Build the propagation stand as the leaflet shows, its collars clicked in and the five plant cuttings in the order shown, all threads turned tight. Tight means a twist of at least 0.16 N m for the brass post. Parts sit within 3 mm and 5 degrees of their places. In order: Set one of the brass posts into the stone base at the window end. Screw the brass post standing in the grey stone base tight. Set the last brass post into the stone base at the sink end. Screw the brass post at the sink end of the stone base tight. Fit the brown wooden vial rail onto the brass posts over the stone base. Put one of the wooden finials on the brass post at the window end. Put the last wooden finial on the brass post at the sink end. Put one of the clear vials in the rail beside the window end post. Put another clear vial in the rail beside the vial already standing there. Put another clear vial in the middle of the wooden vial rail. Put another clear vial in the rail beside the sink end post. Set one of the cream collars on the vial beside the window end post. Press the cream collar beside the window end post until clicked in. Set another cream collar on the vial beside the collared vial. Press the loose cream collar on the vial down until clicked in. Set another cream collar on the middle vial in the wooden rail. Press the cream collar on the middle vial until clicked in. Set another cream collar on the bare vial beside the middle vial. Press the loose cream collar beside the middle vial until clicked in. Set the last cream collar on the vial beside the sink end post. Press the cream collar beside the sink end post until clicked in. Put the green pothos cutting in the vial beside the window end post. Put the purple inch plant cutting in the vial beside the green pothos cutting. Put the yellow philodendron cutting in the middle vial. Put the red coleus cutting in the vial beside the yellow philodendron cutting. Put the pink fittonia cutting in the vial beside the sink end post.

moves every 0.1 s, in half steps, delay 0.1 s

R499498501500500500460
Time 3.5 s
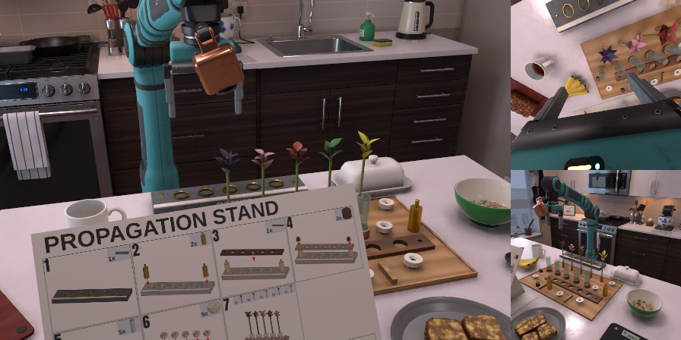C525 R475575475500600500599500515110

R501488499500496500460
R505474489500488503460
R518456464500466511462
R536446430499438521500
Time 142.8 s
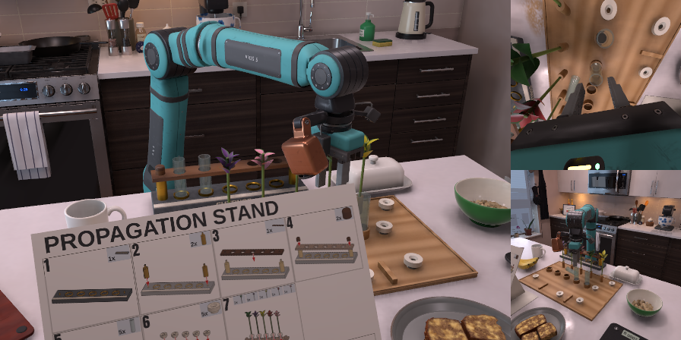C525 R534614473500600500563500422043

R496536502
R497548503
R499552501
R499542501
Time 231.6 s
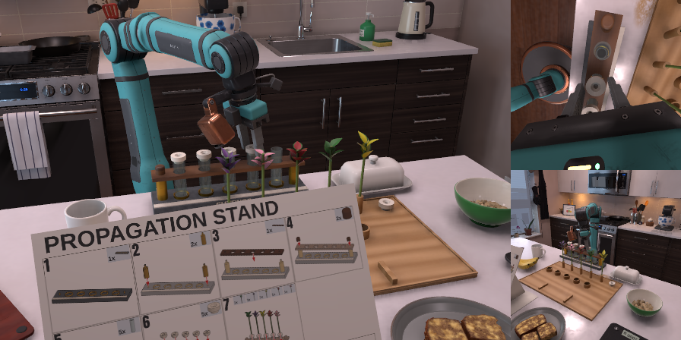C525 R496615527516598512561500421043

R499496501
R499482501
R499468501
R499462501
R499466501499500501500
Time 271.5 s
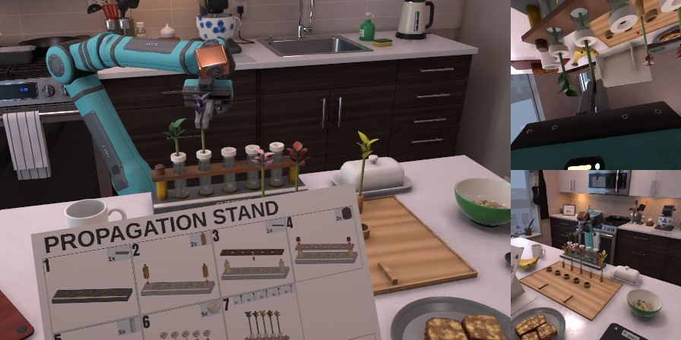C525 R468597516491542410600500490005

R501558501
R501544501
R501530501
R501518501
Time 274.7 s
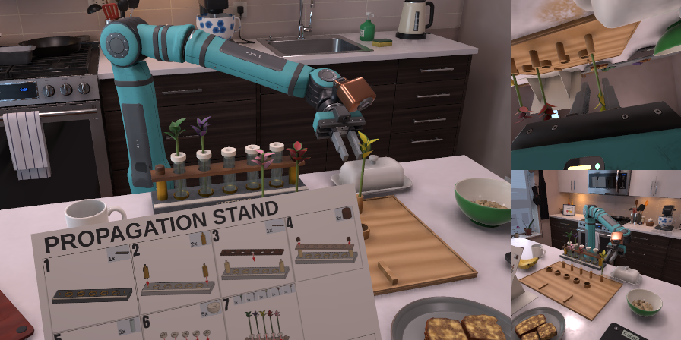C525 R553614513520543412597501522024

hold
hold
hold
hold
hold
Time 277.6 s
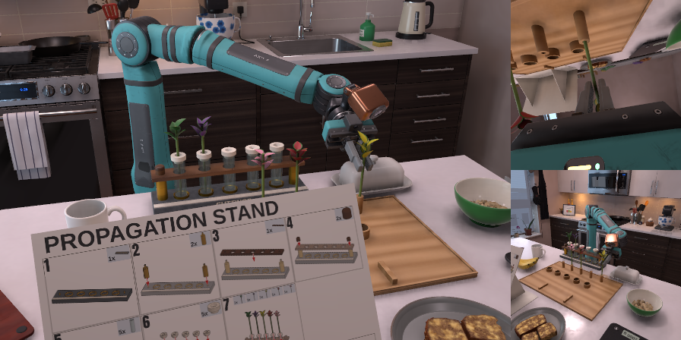C525 R556614499521543412597500523012

hold
R497496503500500500497
hold
R499498501
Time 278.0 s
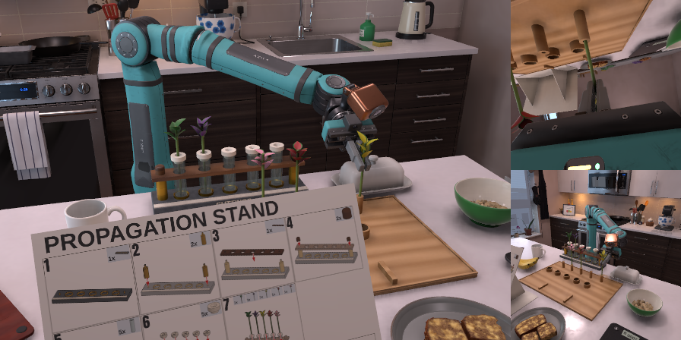C525 R556614499521542412597500523005

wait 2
R499486501499500499507
R499470501
R497434503
R494398503
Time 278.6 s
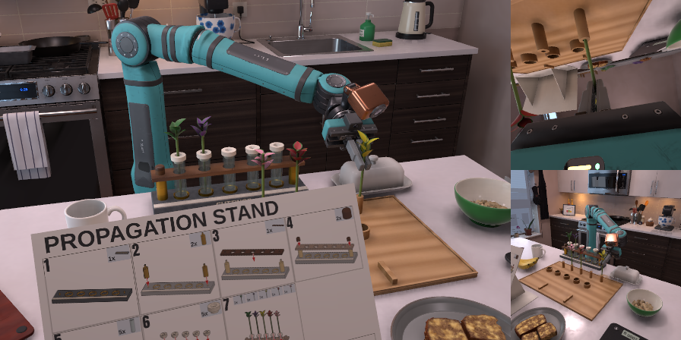C525 R556613499520543412597501523005

R476370508500502500507
R449362515500506500500
R406382526500514500500
R367410539499520499500
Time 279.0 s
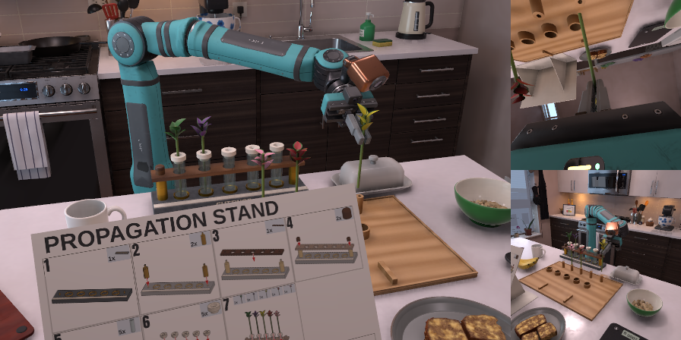C525 R554596499520543412598501522005

R336440548499524499500
R320462552500526500500
R315474553500528500500
R312482553501528501500
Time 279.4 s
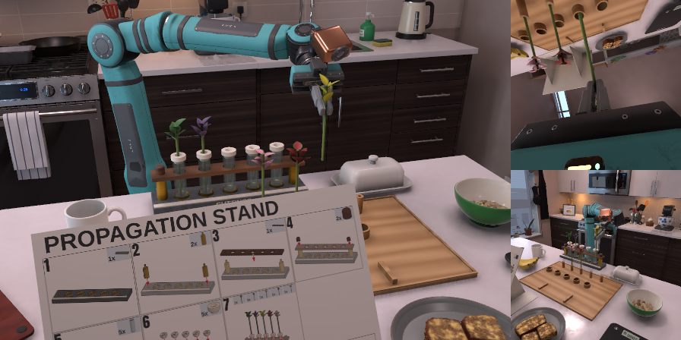C525 R531584506510542410599500511005

R310484554501530501500
R313484554501528501500
R330486551501526501500
R354488543500522500500
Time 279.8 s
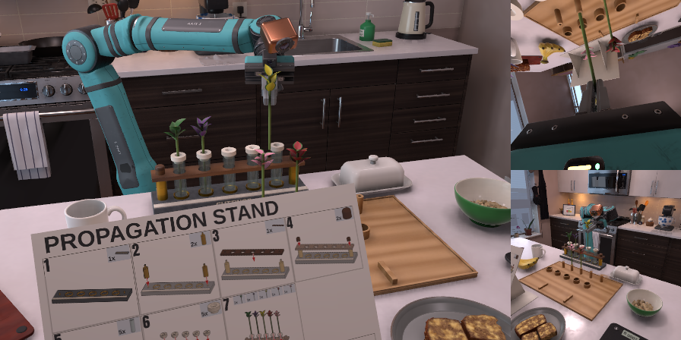C525 R502581514497542409600500496005

R399498531500518500500
R440508520
R473512511
hold
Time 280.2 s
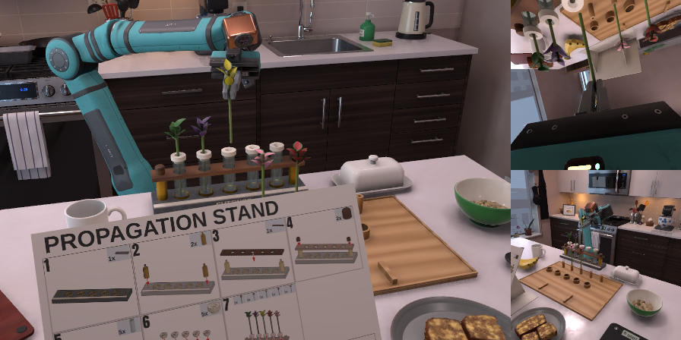C525 R482580520488542410599499486005

hold
hold
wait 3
R504500501
hold
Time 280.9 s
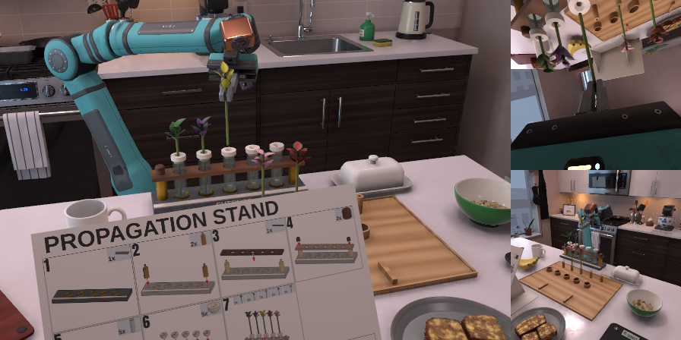C525 R481581521487542410599500485005

hold
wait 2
R500502500
R500504500
R500506500499500501500
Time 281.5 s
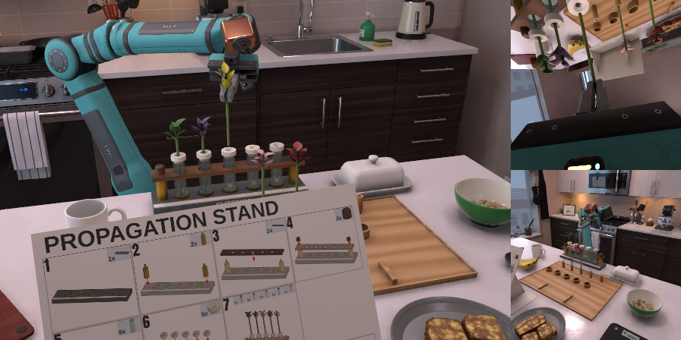C525 R481582520487542410599500485005

R501508501
R501510501
R501514501
R500516503
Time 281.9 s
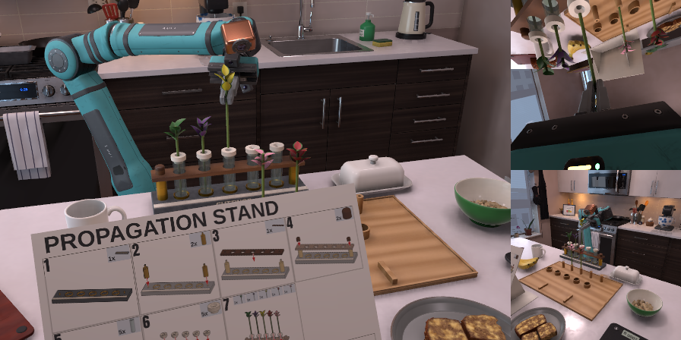C525 R481583520486542410599500485005

R500520503
R500524503
R501530501
R501540501
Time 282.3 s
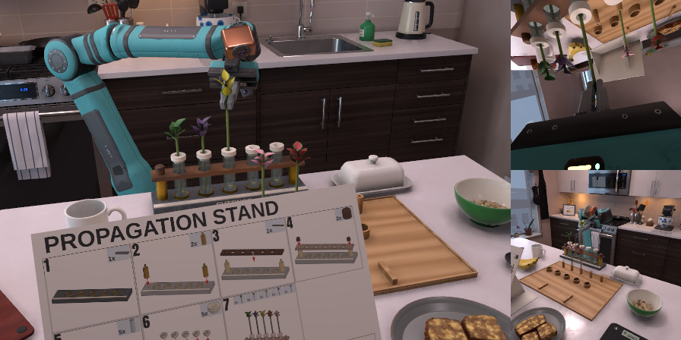C525 R481586520486542410599500485005

R501554501
R500566503
R500572503
R500572503
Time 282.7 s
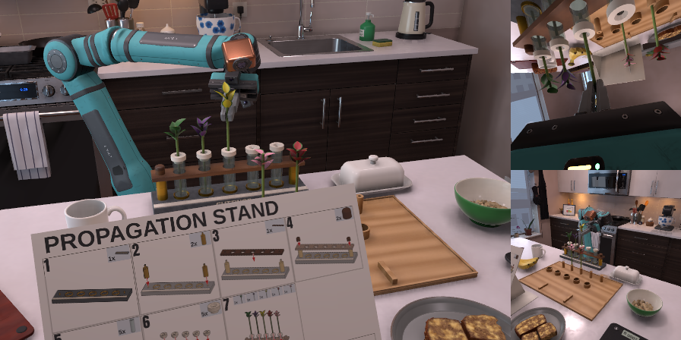C525 R481594520486542410599500485005

R500568503
R501556501
R501544501
R501530501
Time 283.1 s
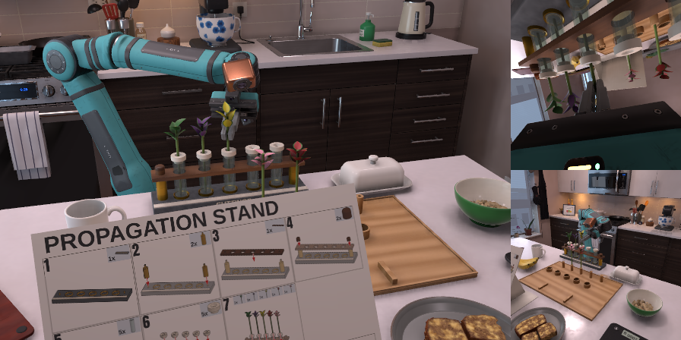C525 R481605520486542410599500485005

R501518501
R500508503
hold
hold
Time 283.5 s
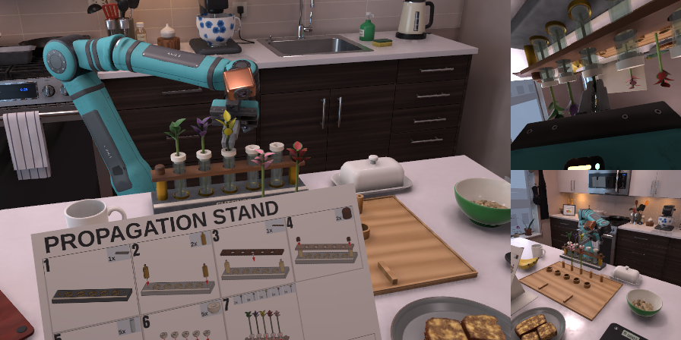C525 R481609520486542410599500485005

hold
hold
R501500501501500501515
hold
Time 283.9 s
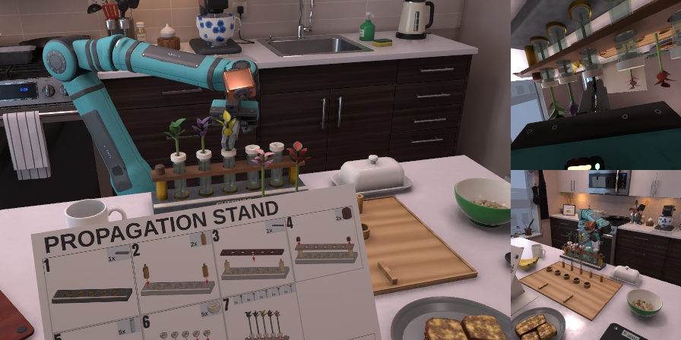C525 R481609520487542410599500485005

hold
hold
R500498503
R502498513
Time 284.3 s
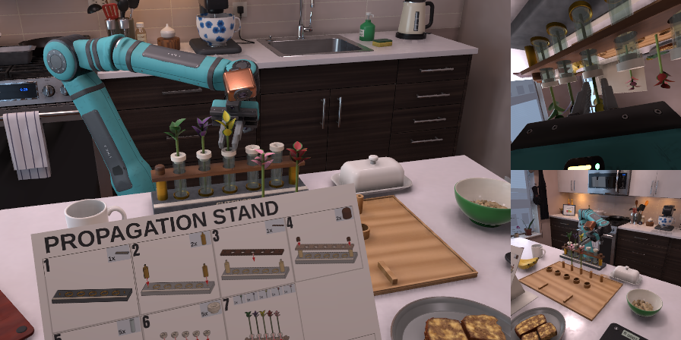C525 R481610520486542410599501485020

R505498527
R516498559500502500500
R530498581500504500504
R558490575500508500500
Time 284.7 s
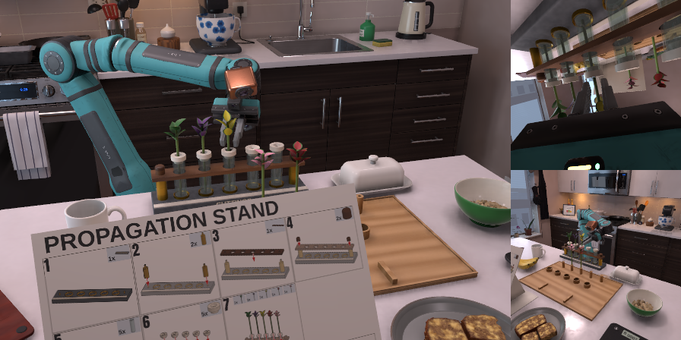C525 R483609525486542410599501485020

R587478545500512500500
R612458493500518500500
R627446447500520500500
R635450416500524500500
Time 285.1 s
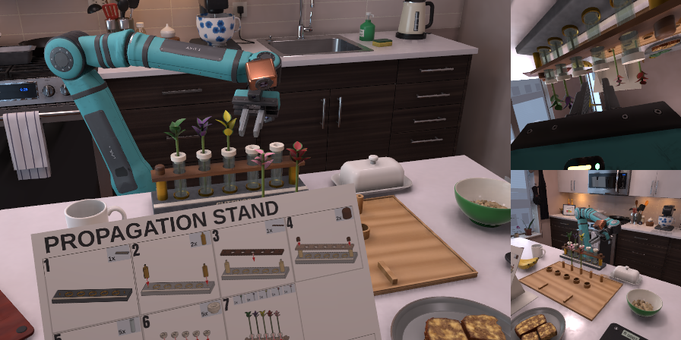C525 R496606531480542411598500478024

R639470403500524500500
R632516408500522500500
R618558416499522501500
R579578420497518500500
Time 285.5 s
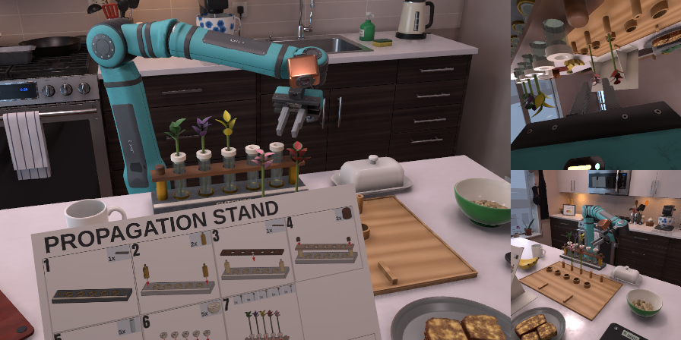C525 R517603516469543415594501466024

R541574423497514500500
R507548432
R490524446
R489506468
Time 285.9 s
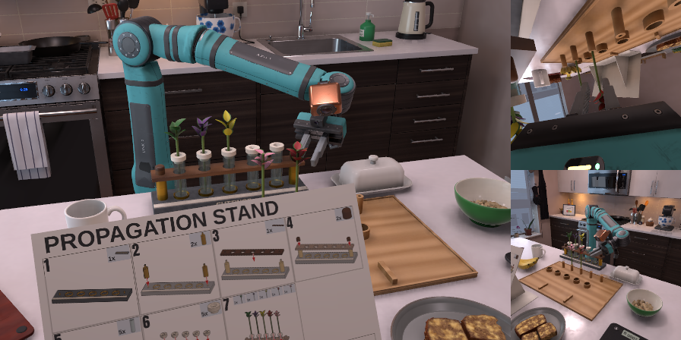C525 R525614504462542418591501459024

R493500485
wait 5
R496496502
hold
hold
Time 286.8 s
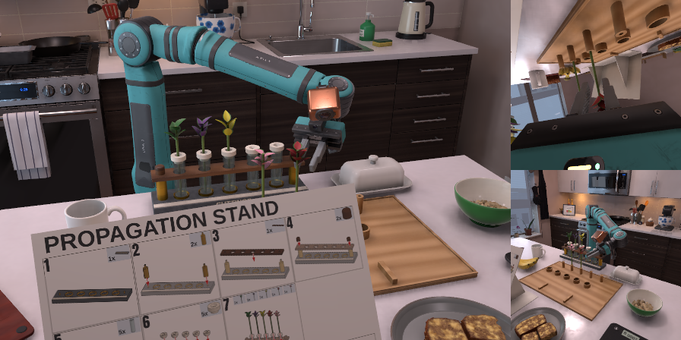C525 R524614501462542417591501459024

R494496497
R491496492
R484496476
R478496462
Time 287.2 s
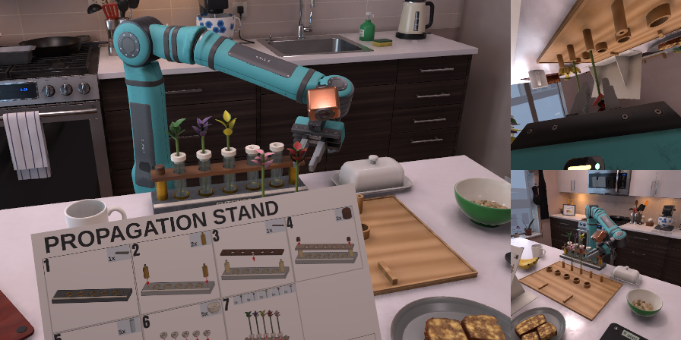C525 R523614500462542417591501459024

R473498450
R473498447
R478498457
R485496472
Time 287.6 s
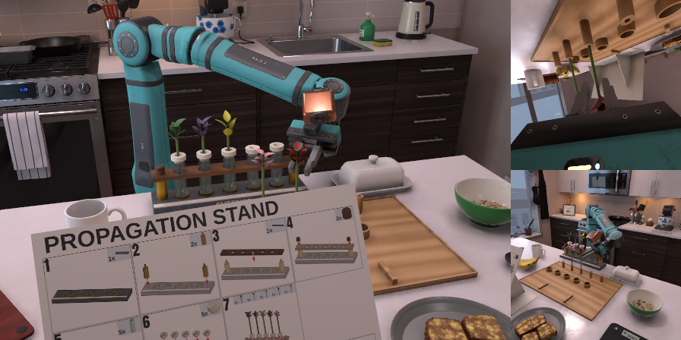C525 R520614493462542417591501459024

R490496488
R494496497500500500497
hold
hold
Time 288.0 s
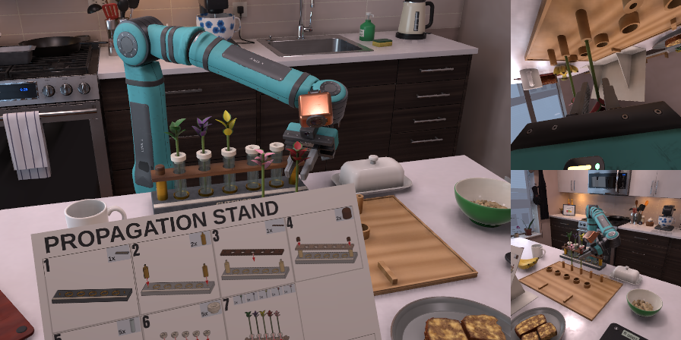C525 R518614490462542417591501459023

R499498501499500499497
hold
R499498501500500500497
hold
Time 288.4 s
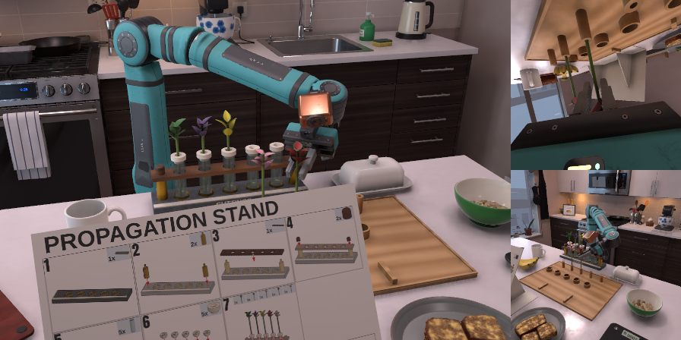C525 R518614490463542417591500459018

R497498500500500500497
hold
R496498502500500497497
R497496503
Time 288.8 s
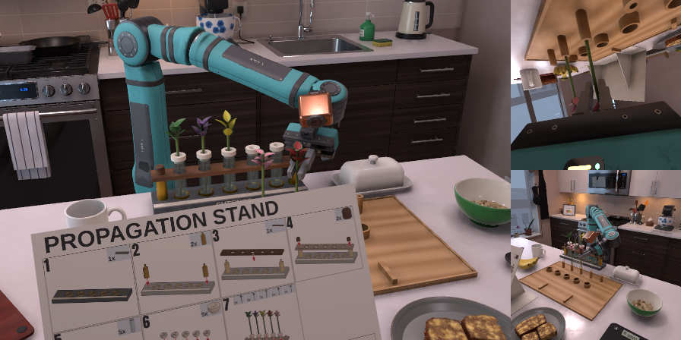C525 R518614489462542417591500459012

R497496503500500500497
hold
hold
hold
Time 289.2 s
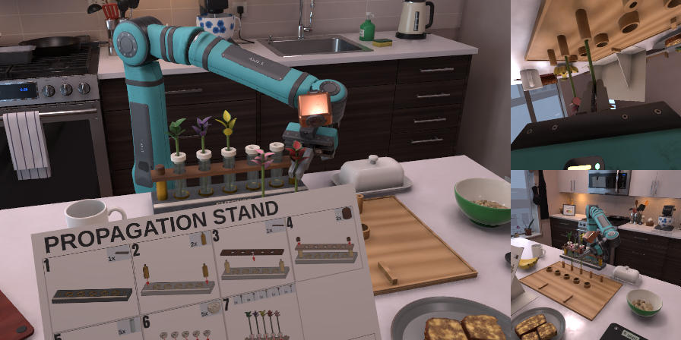C525 R518614489463542417591500459005

hold
R499488501500500500507
R497472503
R497438503
R496404504
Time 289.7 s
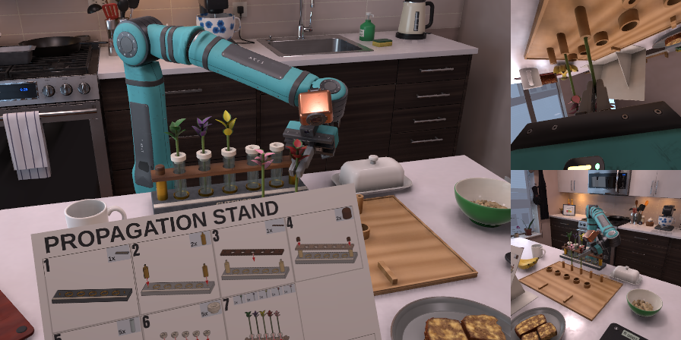C525 R518612490463542417591500459005

R488376516500498500500
R475362535500494500507
R452374568500488500500
R432396598499482499500
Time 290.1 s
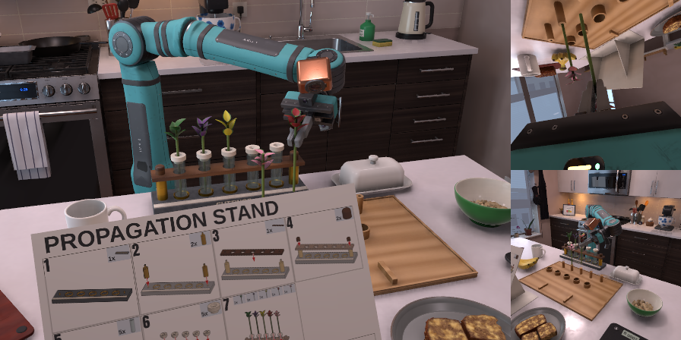C525 R516594492464543417592501460005

R412426624499478499500
R407450635499478499500
R413466627500478500500
R425478608501482501500
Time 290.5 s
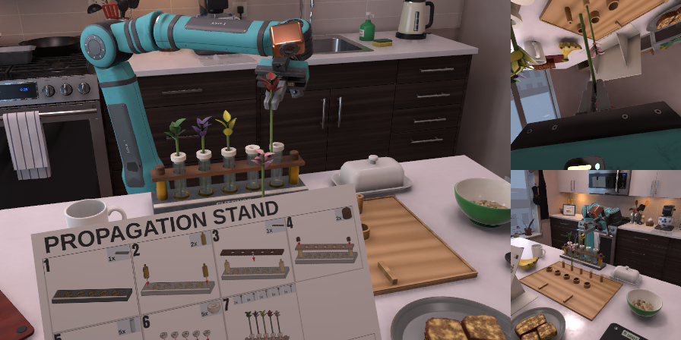C525 R504582511474542413596500471005

R447494576501488501500
R469506547
hold
R496506510501498499500
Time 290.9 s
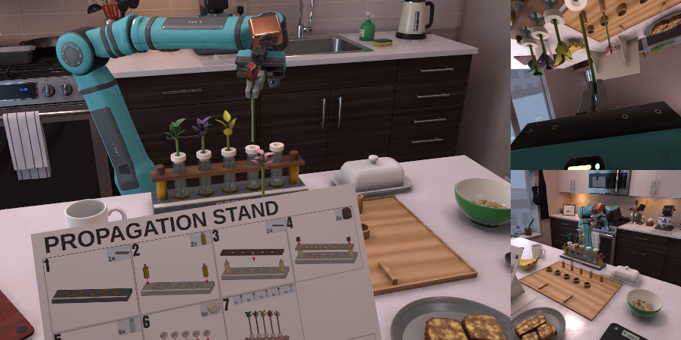C525 R495580523480542411598500478005

hold
hold
R499500501500500500500
hold
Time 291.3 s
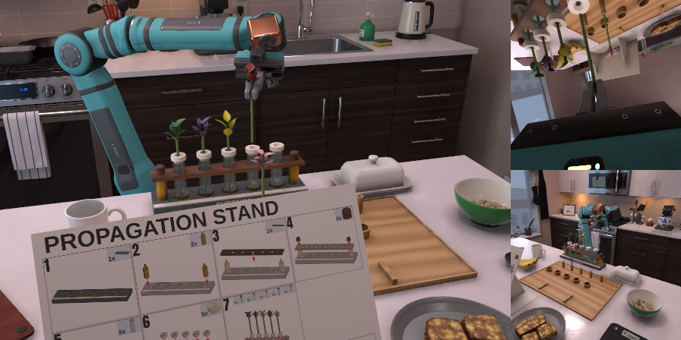C525 R495581524481543412598500479005

hold
hold
R503500503
hold
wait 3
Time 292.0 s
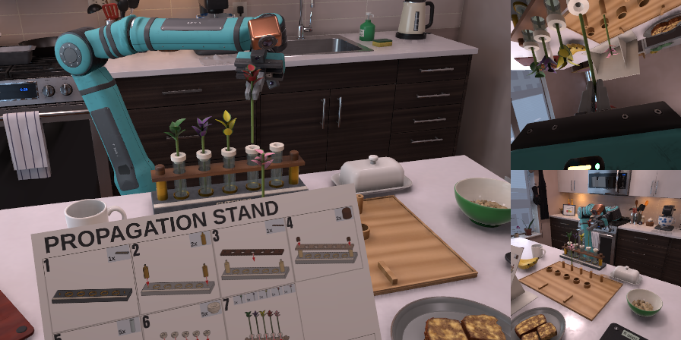C525 R495581524480542412598500478005

R500502503
R500504503
R500506503
R500508503
R500510503
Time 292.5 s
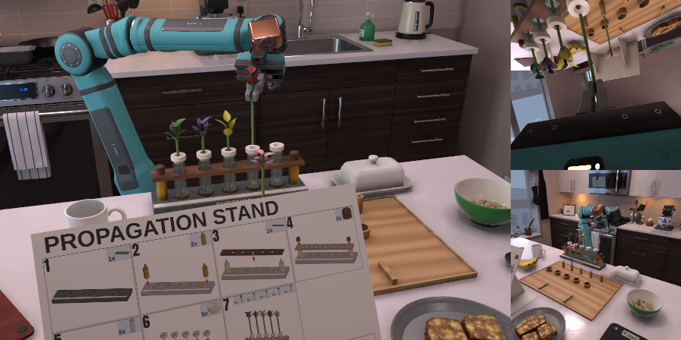C525 R495582524480542412598500478005

R500514503
R499516501
R499520501
R499524501
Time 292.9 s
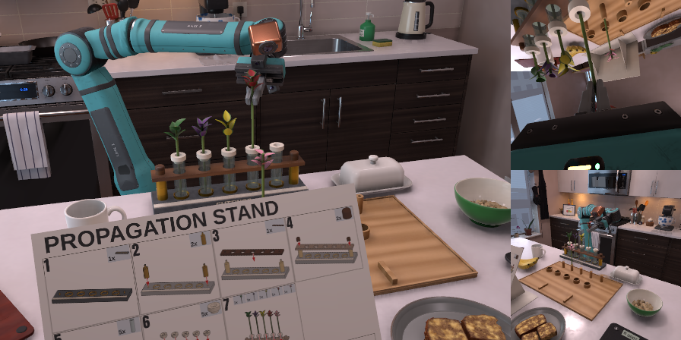C525 R495585524480542412598500478005

R500530503
R500540503
R500552503
R500564503
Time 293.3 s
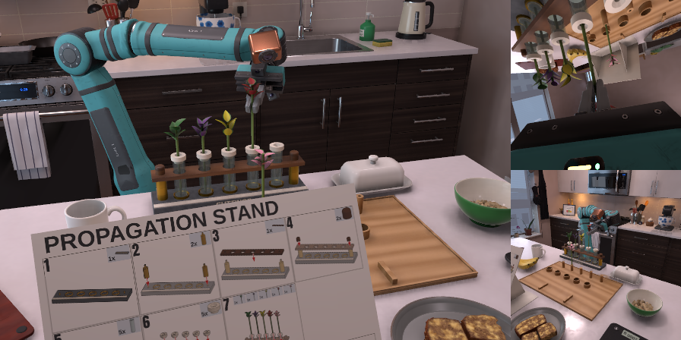C525 R495590524480542412598500478005

R500570503
R499572504
R500568503
R500558503
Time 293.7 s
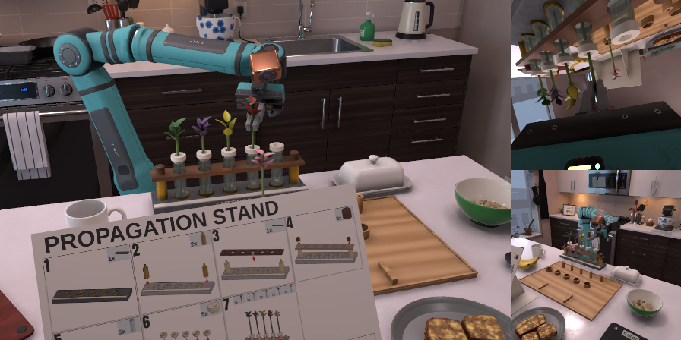C525 R495601524480542411598500478005

R499544501
R499528501
R499518501
R500508503
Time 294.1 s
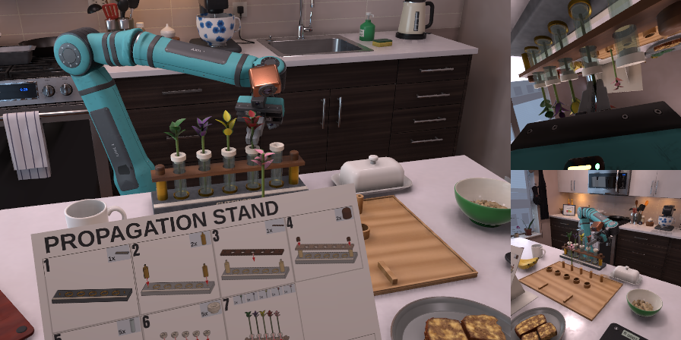C525 R495609524480542412598500478005

hold
hold
hold
R500500503500500500515
hold
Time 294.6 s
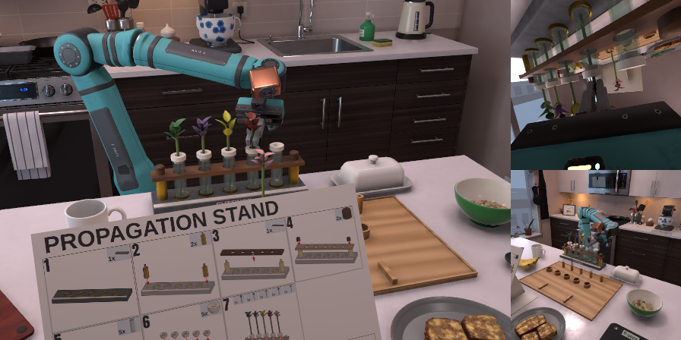C525 R495609524480542411598500478005

hold
hold
R500498506
R502498516
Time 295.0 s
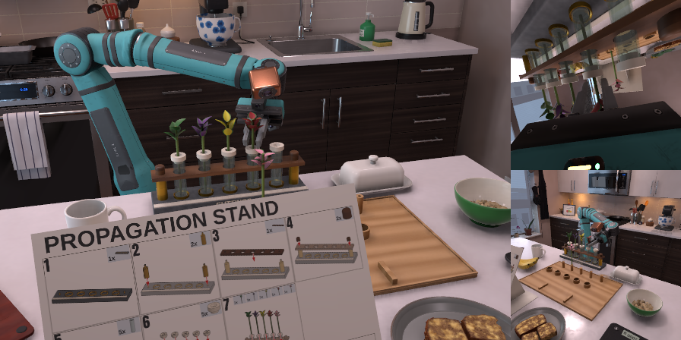C525 R495610524480542411598500478020

R511498538
R521498567500502500500
R544494584500508500504
R570486580500518500500
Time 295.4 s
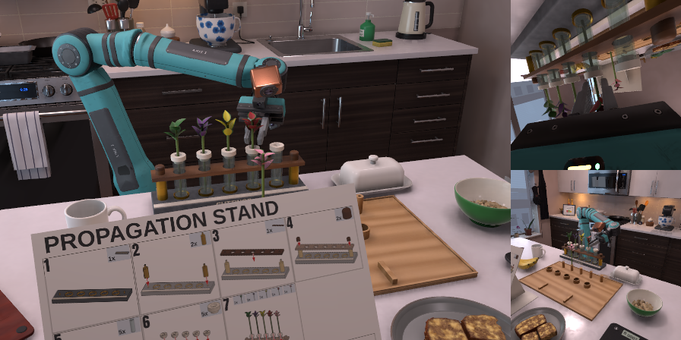C525 R496610528480542411598500478020

R590470544500528500500
R599450492501538501500
R590446431501546501500
R575458381501548501500
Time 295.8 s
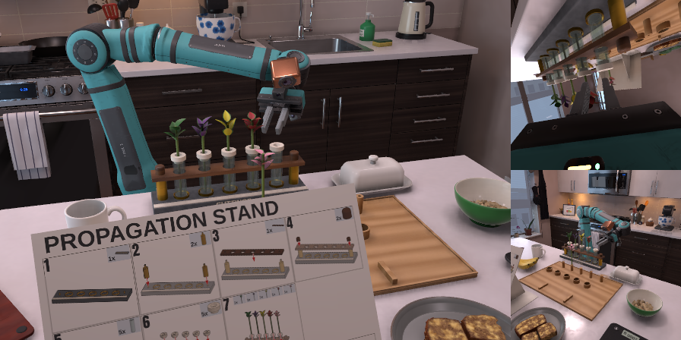C525 R509606537470542414594500467024

R544498349499548501500
R510546336497546500500
R475574344497540500500
R446574363497530500500
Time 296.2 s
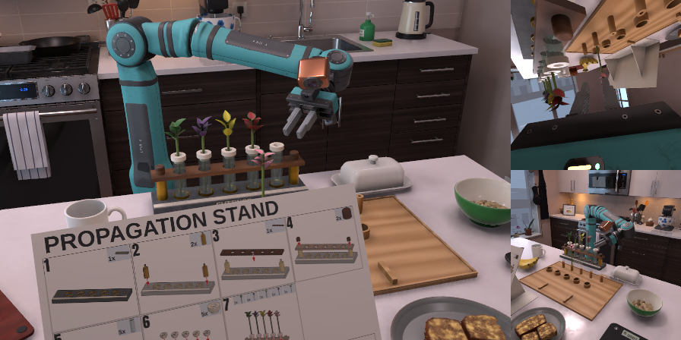C525 R518603516449543426583501444024

R438552394500520500500
R447528431
R465512461
hold
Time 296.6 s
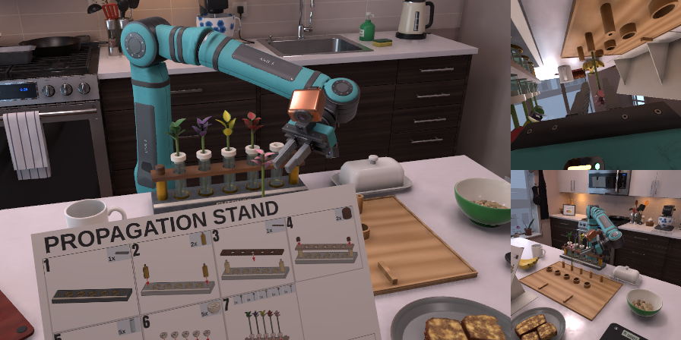C525 R510614497439543434573501432024

R491498495
hold
hold
hold
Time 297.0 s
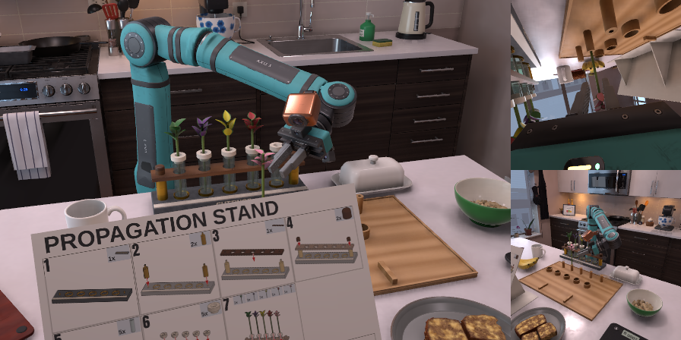C525 R508614495438543434573501432024

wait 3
R496496502
hold
hold
R493498499497500500500
R488498492
R477498481
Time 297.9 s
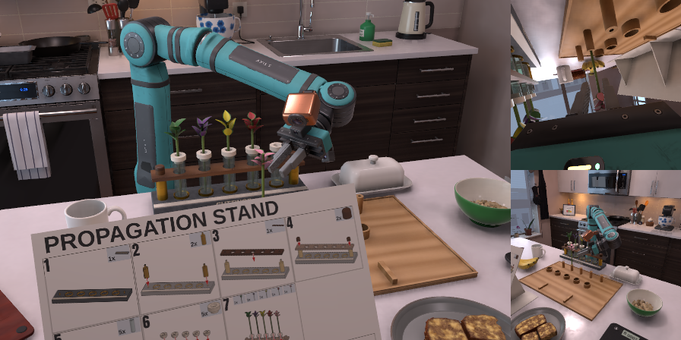C525 R508614494438543434573500432024

R467496468
R459498461
R457498459
R465498467
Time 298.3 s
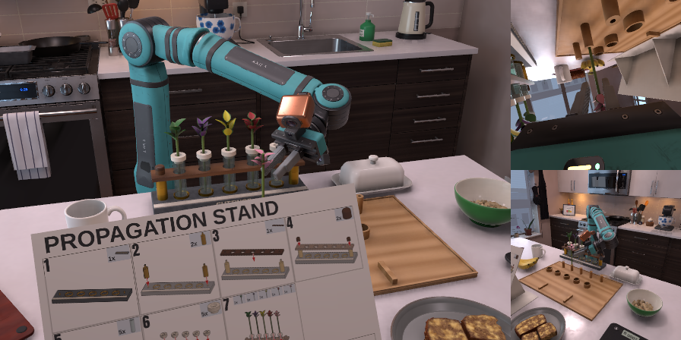C525 R504614490438542433573500432024

R475498477
hold
R494496497500500500497
hold
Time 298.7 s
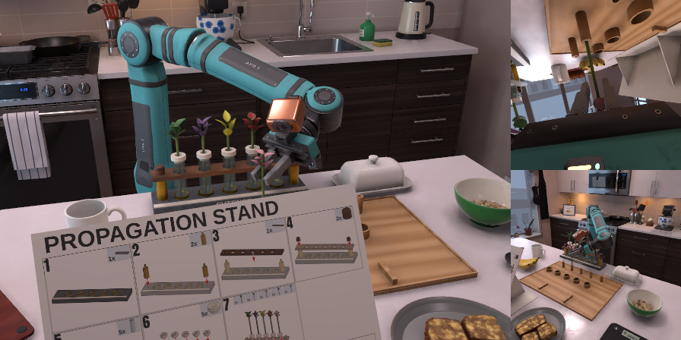C525 R500614485438542433573500432024

hold
R497498500500500500497
hold
R497498500499500499497
